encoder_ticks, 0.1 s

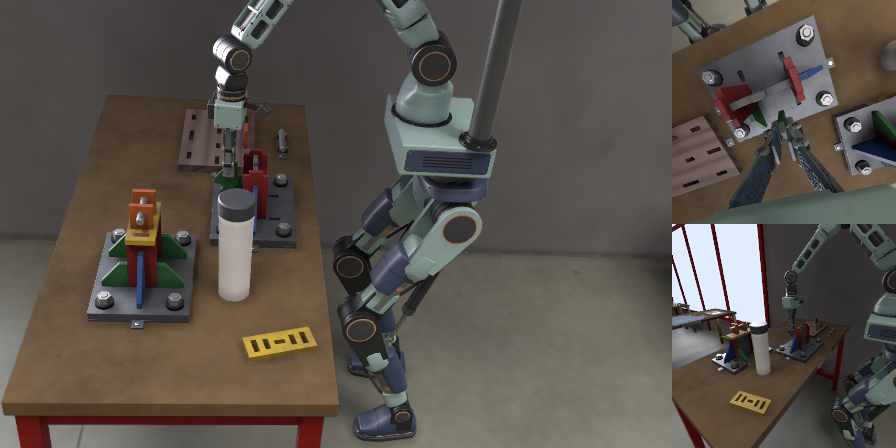R joints 2 36 20 108 -19 39 -144, 489 114 882, 0 0 -100, 11 99 0, 9. Torso joints 362. Base. Camera 456 1716 1839, -12 -82 -56, -99 8 10
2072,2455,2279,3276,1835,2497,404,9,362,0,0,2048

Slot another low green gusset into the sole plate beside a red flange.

2021,2494,2268,3266,1815,2468,397,0,362,0,0,2048
